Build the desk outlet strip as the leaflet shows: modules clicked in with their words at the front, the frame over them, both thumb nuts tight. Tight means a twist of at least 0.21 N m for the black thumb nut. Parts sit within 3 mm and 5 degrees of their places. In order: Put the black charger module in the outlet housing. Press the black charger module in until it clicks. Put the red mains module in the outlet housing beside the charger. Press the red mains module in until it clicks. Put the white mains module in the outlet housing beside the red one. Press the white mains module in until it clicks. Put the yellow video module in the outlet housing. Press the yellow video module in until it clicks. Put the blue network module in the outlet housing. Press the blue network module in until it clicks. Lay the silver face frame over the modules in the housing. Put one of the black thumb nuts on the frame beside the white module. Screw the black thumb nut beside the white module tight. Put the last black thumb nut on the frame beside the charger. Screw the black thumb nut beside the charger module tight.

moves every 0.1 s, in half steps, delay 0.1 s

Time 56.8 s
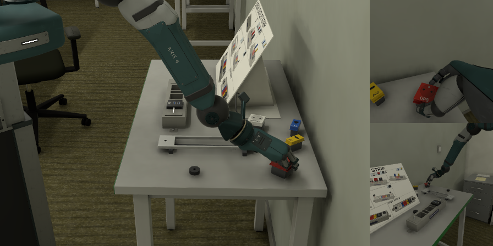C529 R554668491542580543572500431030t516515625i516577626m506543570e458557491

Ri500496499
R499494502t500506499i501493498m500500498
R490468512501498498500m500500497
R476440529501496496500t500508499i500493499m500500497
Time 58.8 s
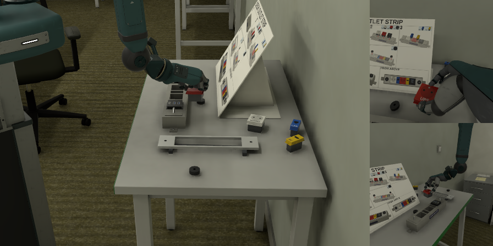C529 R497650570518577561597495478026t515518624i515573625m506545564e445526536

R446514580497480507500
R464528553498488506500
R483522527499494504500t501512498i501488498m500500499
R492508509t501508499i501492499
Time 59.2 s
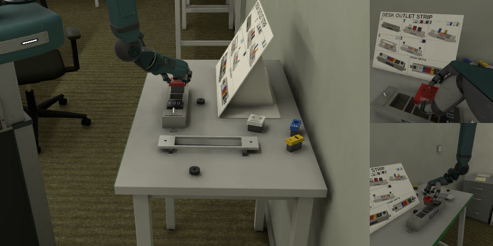C529 R487654584506579561600499490026t515518624i515573625m506545564e441528544

Rt500506499i500493499
Rm500500501
hold
R500506500i501493499m500500502
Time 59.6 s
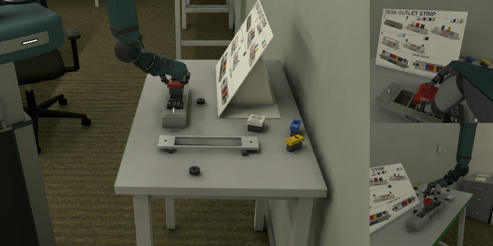C529 R487654585506579561600500491026t515518624i515573625m506545563e441528544

R500512500501500498500t500508499
R500516500t501509499i502491499m500499500
R498516499t501510499i501490498m500500499
R498514499t501511499i501488498m500500498
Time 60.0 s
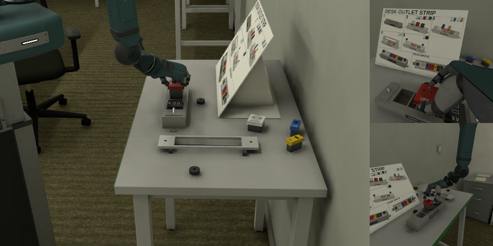C529 R487657585506579561600499491026t515518624i515573626m506544565e442531544

R500510500t501510499i501490498
R500506500t501507499i501494499
Rm500500501
hold
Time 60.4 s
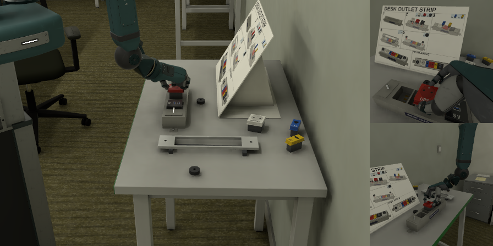C529 R487659585506579561600499491026t515518624i515573625m506545563e442532545

Rm500500502
R500502497t501509499i501491499m500500501
R500508500t501510498i501490498m500500499
R500514500t501512498i501488498
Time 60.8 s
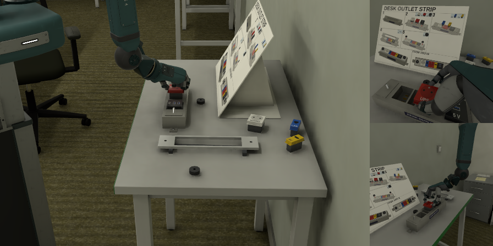C529 R487659585506579561600499491026t515518624i515573626m506545565e442533545

R500516500t500507499i500493499
R500516500
R500514500m500500501
R500512500
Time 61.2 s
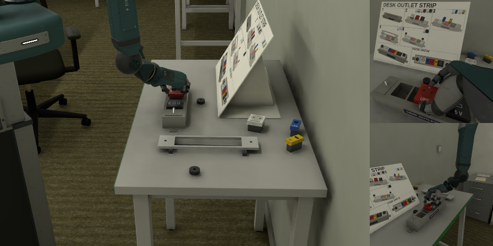C529 R487663585506579561600499491026t515518624i515574626m506545563e443537545

hold
Rm500500501
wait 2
Rt501503500i501496500
Rt500501500i500500501
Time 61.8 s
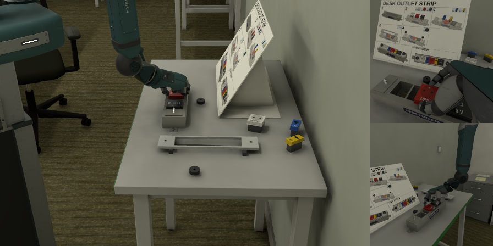C529 R487664585506579561600499491026t515518624i515574626m506545565e443537545

Rt500498500i500502500
Rt500496500i500504500
Rt500493500i500508499m500499502
Rt500495500i500506499m500499505
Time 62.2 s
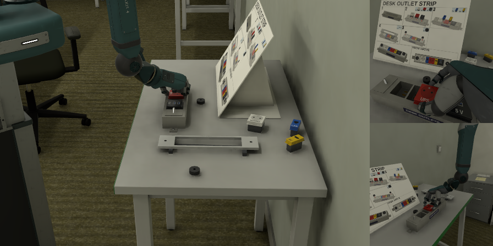C529 R487664585506579561600499491031t515515624i515577626m506544565e443537545

Rt500498500m500500506
Rm500500506
R498498499m500500504
Rm500500503
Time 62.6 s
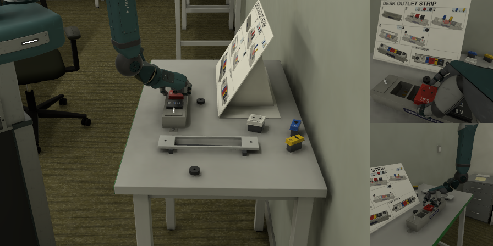C529 R487664585506579561600499491036t515512624i515582625m506544572e443537545

R500490500
R500480500
R482478500500498500500
R449486502500494500500
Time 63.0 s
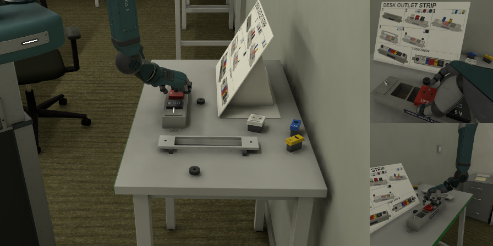C529 R486661585506579561600499491036t515512624i515582625m506544574e442534545

R445500504500492500500
R469516506500496500500i500499500
R490522502
hold
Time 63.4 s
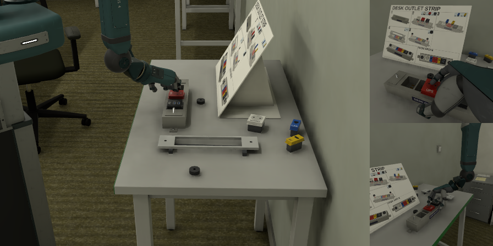C529 R478662586504579562600499495036t515512624i515581625m506544574e441535548

Ri500500501
R497508503
Ri499500501
R512498494500504503500t500498500i498504500
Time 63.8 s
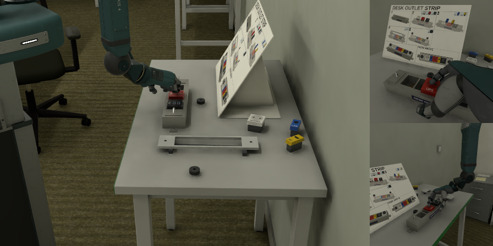C529 R478662585505579562600498495036t515512624i516581626m506544574e441535548

R535480479500508500500i498505500
R562470462502512494500i498505500
R581476445506516487500i500501500
R595486438507518482500
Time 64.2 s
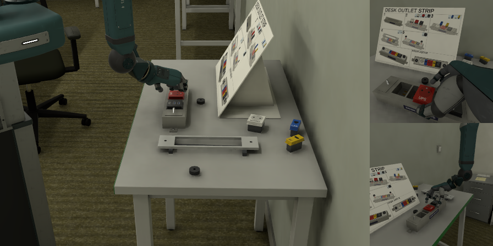C529 R488658579512578562599495488039t515510624i514585626m506544574e445533541

R600492434506518479500
R601494433504518480500
R600492431500516484500
R600492431496516492500
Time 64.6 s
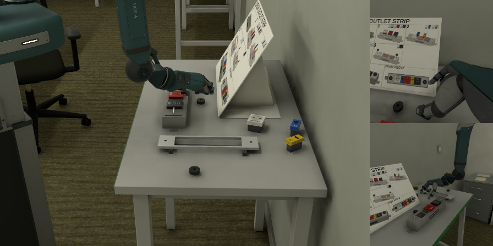C529 R509656566530572562595482475039t515510624i515585626m506544574e451539530

R602492431492516504500
R604492432490514515500
R606490434487514526500
R594498442487510528500
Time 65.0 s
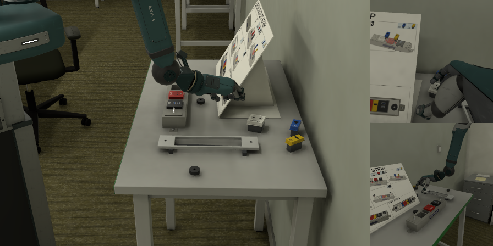C529 R531655552532578555593486466039t515510624i515585626m506544574e455539520

R573510458490508525500
R546516475495504516500
R519510487497502507500
R505502491
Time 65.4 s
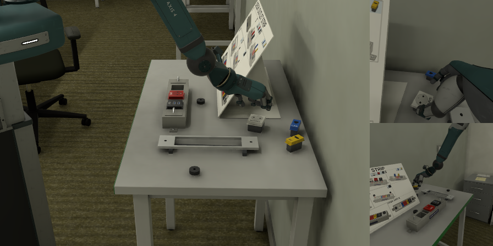C529 R545657545521585549592499462039t515510624i515585626m506544574e456542517

hold
hold
hold
hold
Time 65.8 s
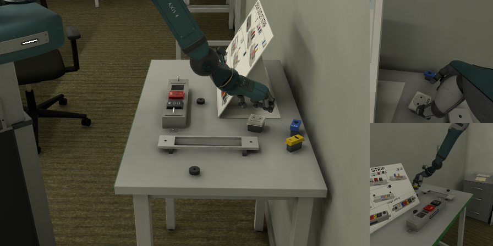C529 R545657545521585548592499462039t515510624i515585626m506544574e456543517

hold
hold
R499516504
R499530507502500501500
R502538510
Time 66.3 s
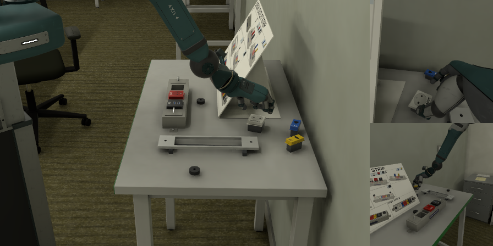C529 R545660545521585549592499462039t515510624i515585626m506544574e456546517

R505540509503500500500
R504536508
R502526507
R502512504
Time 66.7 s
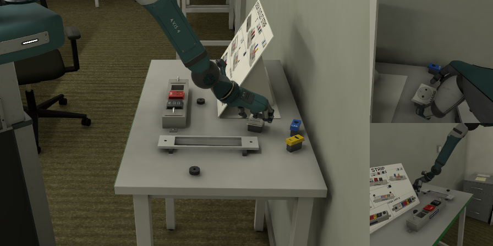C529 R546668547521584549592500462039t515510624i515585626m506544574e457554518

R500504500
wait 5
R500498500
hold
hold
hold
Rt500505500i500496500
hold
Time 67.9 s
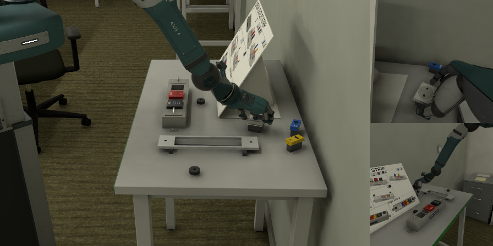C529 R546668547521584550592500462038t515510624i515584626m506544574e457554518

Ri500496500
Rt500504500i500496500
Ri500495500
Rt500503500i500495500
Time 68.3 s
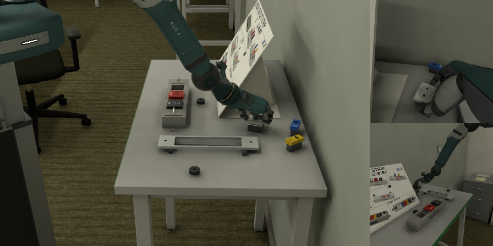C529 R546668547521584550592500462030t515516624i515578626m506544574e457554518

Rt500504500i500494500
Ri500494500
Rt500499500i500498500
Rt501504500i501494499
Rt501509499i501490498m500500497
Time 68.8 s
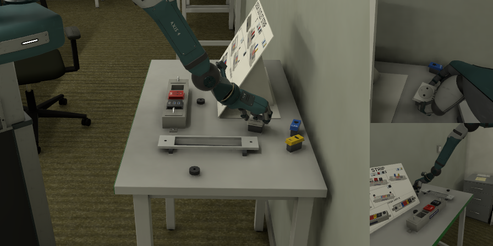C529 R546668547521584550592500462027t515517624i515574626m506544574e457554518

Rt501513498i501488497
R494484501i501489498m500500497
R486458499t501514498i502488498m500500497
R464448497m500500497
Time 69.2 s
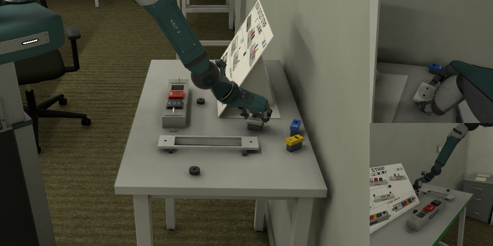C529 R544664547521584550592500462025t515518624i515573625m506544570e456549518

R435460494501498498500t501513498m500500497
R417484494
R411506495499498502500m500500497
R427526498500498503500
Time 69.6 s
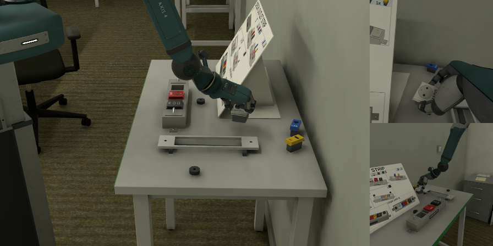C529 R529660546521584550593499463025t515518624i516573626m506544567e455537519

R456542500500498503500
R482544500m500500497
R496528502
R499512502
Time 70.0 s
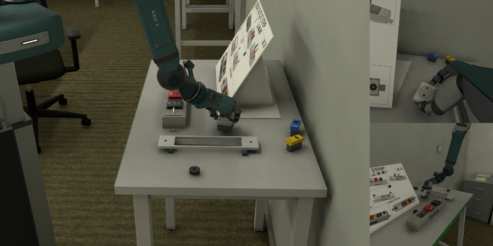C529 R523668546519584550593500464025t515518624i516573626m506544564e455542520

R498504499
hold
hold
R500498500
R500498500t501510498i500489498m500501500
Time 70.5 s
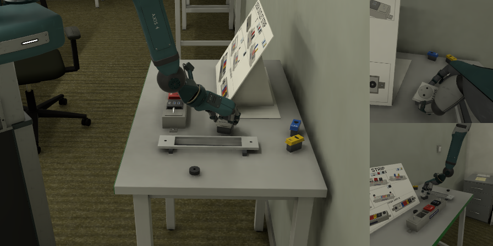C529 R523668546519584550593500463025t515518624i516573626m506544563e455543520

Rt501509498i500490498
R498502499507506498500t501508499i500491499
R498504496519514492500t501507499i501492499
R495506493526520487500i501493499
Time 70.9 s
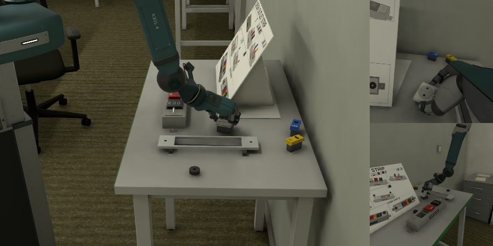C529 R523668546522582553592501461026t515518624i515573626m506545563e456544519

R494504495527518486500m500500501
R495504496522514489500t500507499
Ri501494499m500500502
Rt500506499
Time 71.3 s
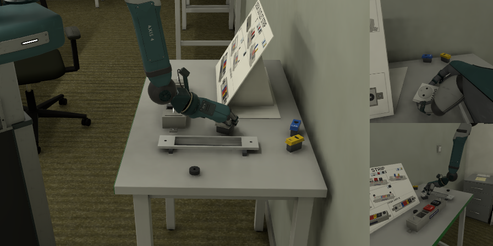C529 R523668545535570562587501450026t515518624i515573626m506545564e456549519

hold
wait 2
Rt500505500i500496500
Rt500502500i500499500
Rt500499500i500501500
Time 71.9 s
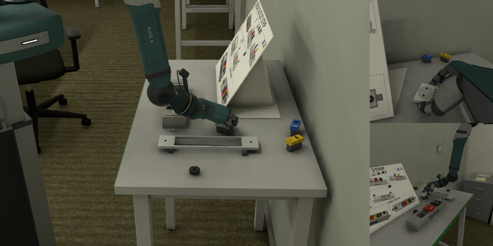C529 R523669545535570562587500450027t515517624i515574626m506545565e456549519

Rt500497500i500503500
Rt500495500i500505500
Rt500488500i500513500m500499504
Rt500492500i500511500m500500506
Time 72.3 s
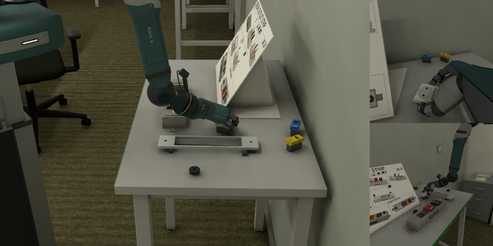C529 R523669545535570562587500450036t515512624i515580626m506544566e456549519

Rm500500506
Rm500500505
hold
Rm500499502
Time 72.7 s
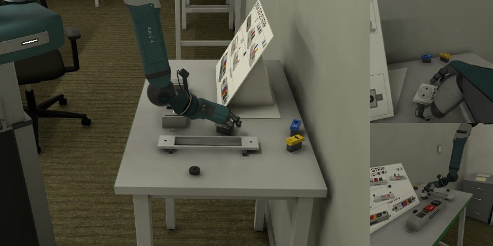C529 R523669545535570562587500450044t515506624i515587626m506544573e456549519

hold
R500496500498498499500m500500501
R502482501489492504500
R505470504476484511500
R506470508456468516500
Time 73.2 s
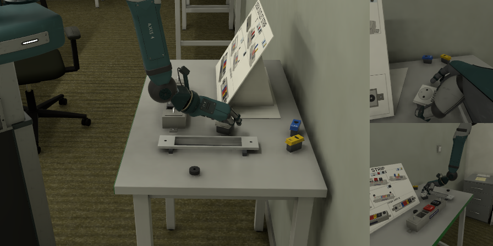C529 R523665545529576558589499455044t515506624i515587626m506544574e456543519

R508480512441452519500
R508488512435440517500
R507492511437434511500
R503494513442430502500
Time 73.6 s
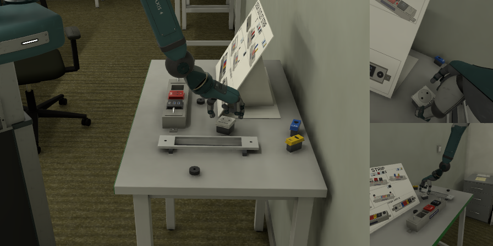C529 R523664546503597524600498496044t515506624i515587626m506544574e454536521

R500496513444426493500
R496498512447426485500
R492502509451428478500
R490504510452428471500
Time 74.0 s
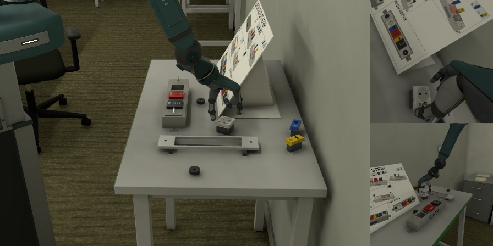C529 R523663547510599486587498550044t515506624i515587626m506544574e453535524

R487508510452430464500
R484512507456436456500
R479516506461446453500
R486522504475466467500
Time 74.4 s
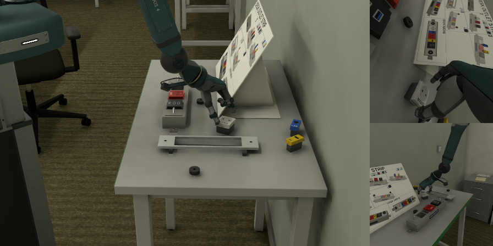C529 R521665548549581469554499584044t515506624i515587626m506544574e452538527

R493526502490486487500
R500516500498496496500
R500504500
hold
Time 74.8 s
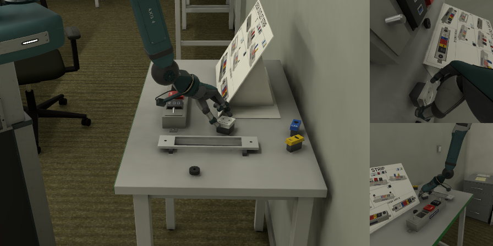C529 R521668548557576468549500587044t515506624i515587626m506544574e453542528

hold
Rt500505500i500497500
hold
hold
Rt500504500i500497500
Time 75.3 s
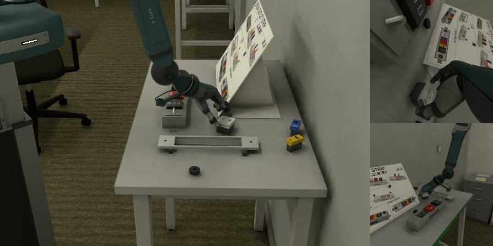C529 R521668548556576469549500587039t515511624i515585626m506544574e453542528

Rt500504500i500497500
Ri500496500
Rt500503500i500496500
Rt500503500i500496500
Rt500503500i500495500
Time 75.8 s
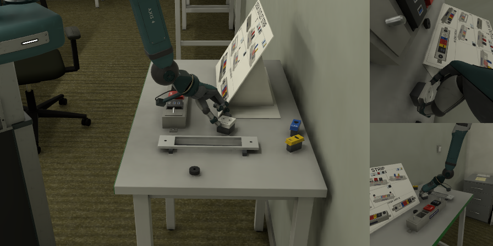C529 R521668548556576469549500587031t515515624i515579626m506544574e453542528

Rt500504500i500495500
Rt500504500i500494500
Rt501500500i500497499
Rt501504500i501494499m500500498
Rt501505499m500500497
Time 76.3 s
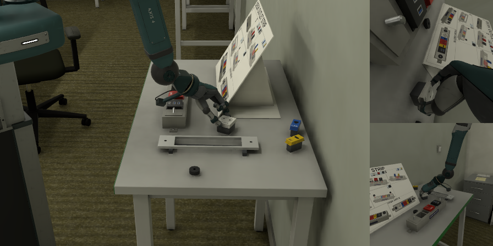C529 R521668548556576469549500587028t515517624i515575626m506544574e453542528

R501502498503502503500i501494499m500500497
R504500498510514516500m500500497
R507500498519526528500m500500497
R510498498526536534500t501505500m500500497
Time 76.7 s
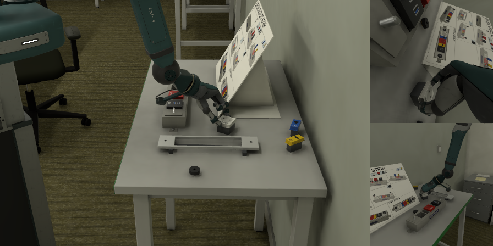C529 R521668548548582469554499584027t514517624i515574625m506544570e453540527

R513498497531546538500i500495500m500500497
R514498496535552536500
R511500493534554531500
R509502492537556525500t503506499m500500499
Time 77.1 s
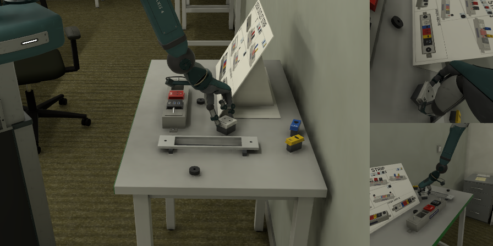C529 R522668548516597480580499560027t514517624i515574625m506544567e453539525

R508502491538558520500
R506502489539558516500
R504504488540558512500
R502504488542558506500
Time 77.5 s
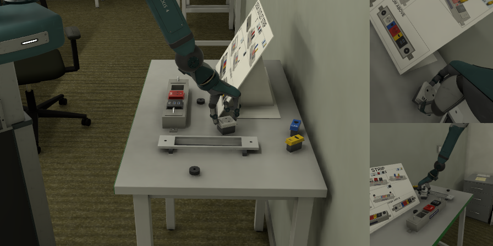C529 R523668548499600505598500521026t515517624i515574625m507544566e454539522

R497506487543556501500
R496506486544554497500
R496506486548552492500
R493508489550548486500
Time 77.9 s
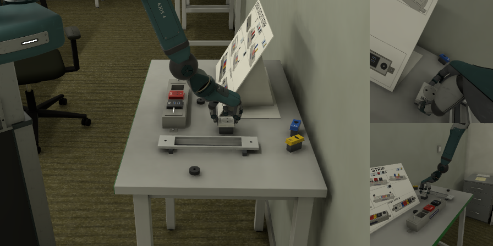C529 R523668546508593536598500481026t516518624i515574626m507544566e455541520

R490510490549544484500
R492510491545534483500
R494508492537524483500
R495506493522514489500
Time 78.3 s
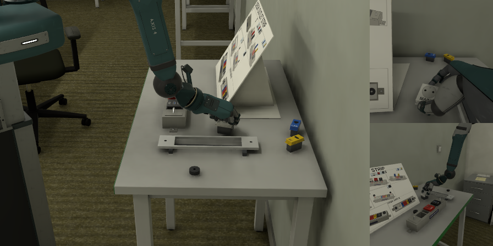C529 R523668546531574560588500453026t516518624i515574626m507544566e456548519

hold
Rt499506500i500494499
hold
Rt499504500i500495499
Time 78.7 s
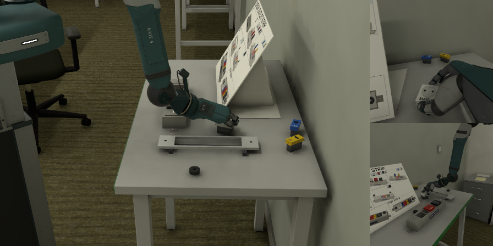C529 R523668545536569563586500450026t516517624i515574625m507544566e456549519

Rt500502500i500499500
R499500502t500499499i500501500
Rt500497499i500504500
Rt500496500i500504500
hold
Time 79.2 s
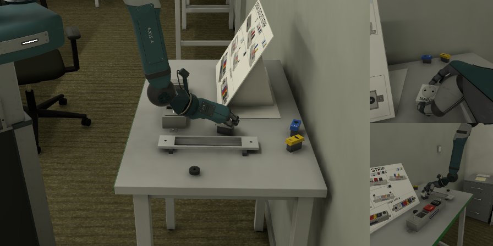C529 R523668545536569563587500450031t516515624i516577625m507544566e456549519

Rt500499500i500502500
hold
Ri500502500m500500503
R501500498497498500500i500501500m500499505
R501498498489494504500m500500506
R501496498481490510500m500500505
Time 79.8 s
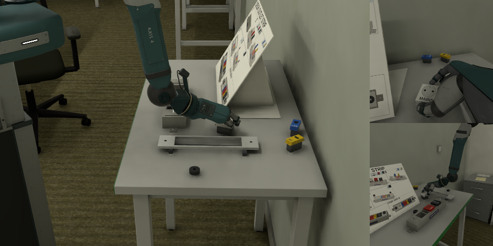C529 R523668545534572561588500452032t516514624i516580626m506543571e456548519

R503496500480488512500t499500501
R503498500481488510500
R502498501488492506500
hold
